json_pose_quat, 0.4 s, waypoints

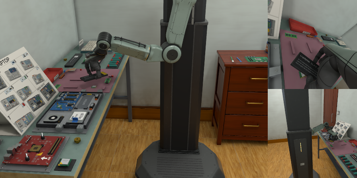R 69 -499 59, -2 1 -100, -73 -68 1, 32, tips 21 22 133, 22 91 134, 8 54 76, -13 52 68. Base. Camera 1442 -106 618, -90 -11 -41, -11 99 -4
{"arm": {"position": [0.069, -0.499, 0.059], "rotation": [0.001, 0.917, -0.399, -0.011], "gripper": 0.032, "thumb": [0.021, 0.022, 0.133], "index": [0.022, 0.091, 0.134], "middle": [0.008, 0.054, 0.076], "ring": [-0.013, 0.052, 0.068]}, "base": [0.000, 0.000, 0.000]}

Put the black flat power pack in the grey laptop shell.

{"arm": {"position": [0.181, -0.498, 0.056], "rotation": [-0.001, 0.980, -0.201, -0.009], "gripper": 0.016, "thumb": [0.021, 0.031, 0.131], "index": [0.023, 0.081, 0.131], "middle": [0.008, 0.053, 0.076]}}
